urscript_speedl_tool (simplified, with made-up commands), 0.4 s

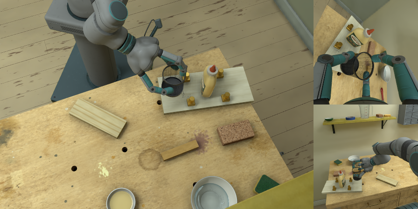R 83 828 472, 79 58 -20, 6 -41 -91, 65, tips 0 -48 179, 25 15 173, -42 26 179. Camera 1003, 2 91 41, 100 -2 0

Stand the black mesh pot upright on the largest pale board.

speedl(in_tool([0.020, -0.027, 0.032, 0.04, 0.02, -0.04]), a=5)
rq_move(186)
set_thumb([0.000, 0.000, 0.000])
set_index([0.000, 0.000, 0.000])
set_middle([0.000, 0.000, 0.000])
